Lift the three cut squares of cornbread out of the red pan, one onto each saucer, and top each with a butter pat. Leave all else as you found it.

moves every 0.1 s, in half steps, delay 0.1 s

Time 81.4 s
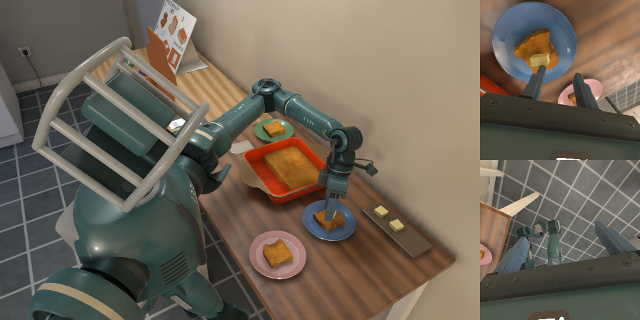C541 R514650278500600500467500406110e442597256 L555688411491598481478479405046e519638485

L490526511531502490500
L494524508530502492500
L497514505520500496500
hold
hold
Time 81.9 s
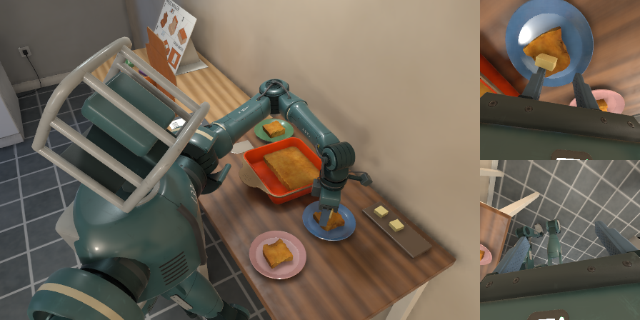C541 R514650278500600500467500406110e442597256 L554693413497600501476500403046e524637481

L500500500
L500500500501500503500
L498494499504500515500
L496488498506500529500
L495488497507500536500
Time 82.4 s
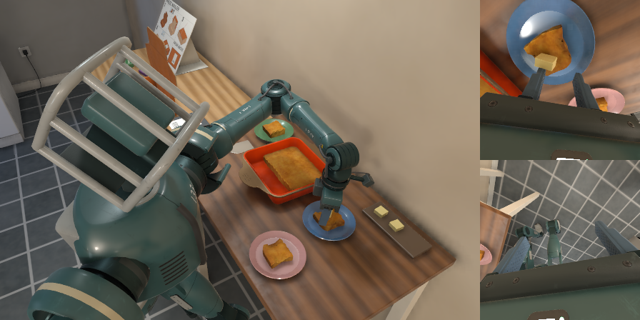C541 R514650278500600500467500406110e442597256 L554692413486599503476500403046e526636478

L494490499509502537500
L493492501511502538500e529488461
L494494499510500540500e530494459
L496496498509500537500
L496500498508500535500
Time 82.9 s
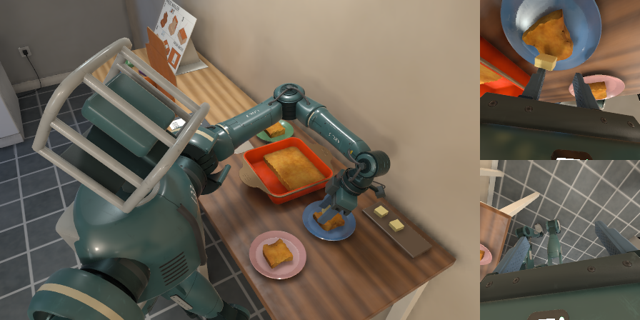C541 R514650278500600500467500406110e442597256 L552690413453587512476500403046e534635468

L498504499505500522500
L502506501
L504504500
L508502497
L511502496500500496500
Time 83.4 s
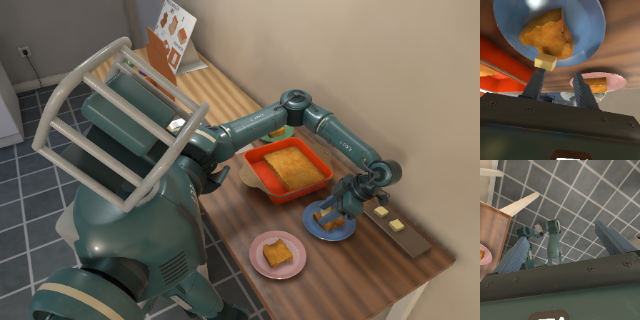C541 R514650278500600500467500406110e442597256 L553691412444582514476500403046e537636464

L510504498498500490500
L509506500494500480500
L507506499492500470500
L505508498492500465500
L505508498492500465500
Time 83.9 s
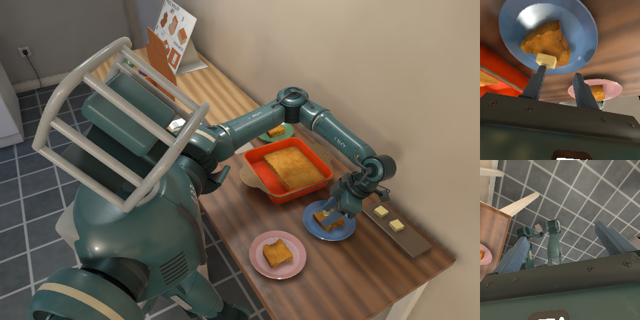C541 R514650278500600500467500406110e442597256 L555692412462592509476500403046e534636469

L504504500495498478500
hold
hold
L503502499500486500500e496494505
L504502495500470500500
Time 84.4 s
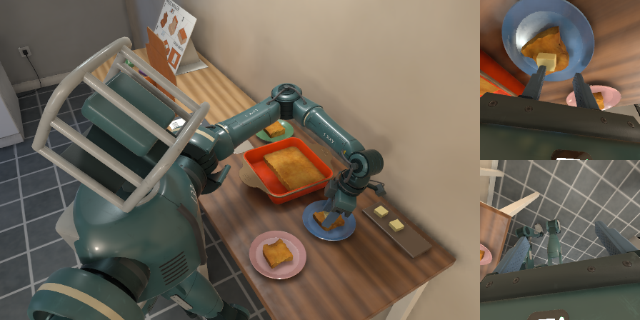C541 R514650278500600500467500406110e442597256 L556693412471596506480500402046e531635472

L506502496500460500500
L508502497500460500500
L510500498500460500500
L508500497500460500500
L508500497500462500500
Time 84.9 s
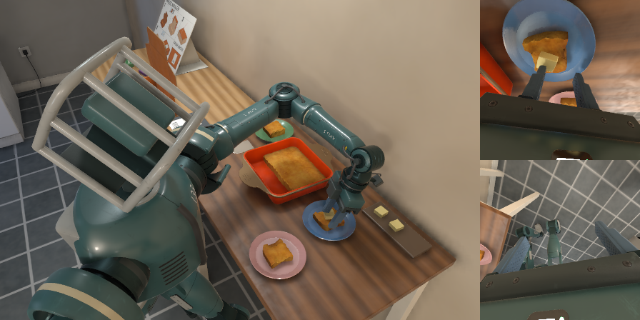C541 R514650278500600500467500406110e442597256 L558693411471596496516500401046e529636474

L509500500496464500500
L506498501485472495500
L504494502472482489500
L503490504467488487500
L503490504464490488500
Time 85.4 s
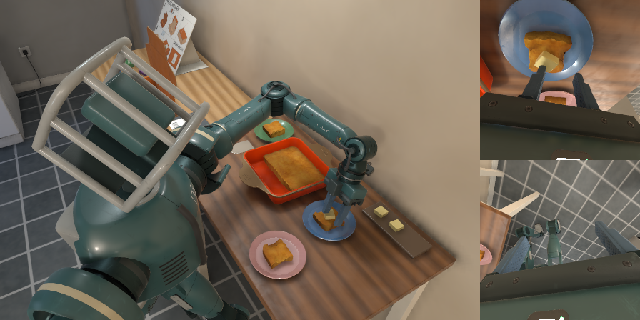C541 R514650278500600500467500406110e442597256 L559692411480594473538482409046e521639483

L502492505464490488500
L502492505465488486500
L501490507463488485500
L501490507463490485500
L501492507464490488500
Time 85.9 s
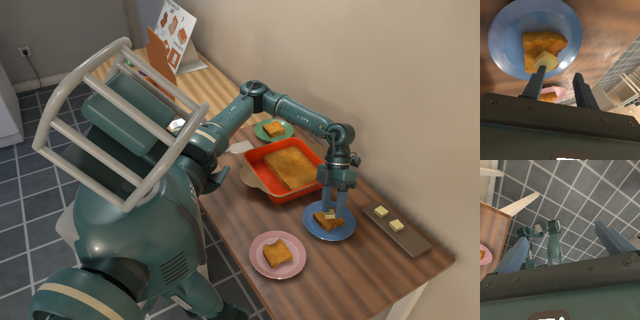C541 R514650278500600500467500406110e442597256 L560689412495582442542449425046e506644494

L499492506467490489500
L500496504479492493500
hold
L500500500
hold
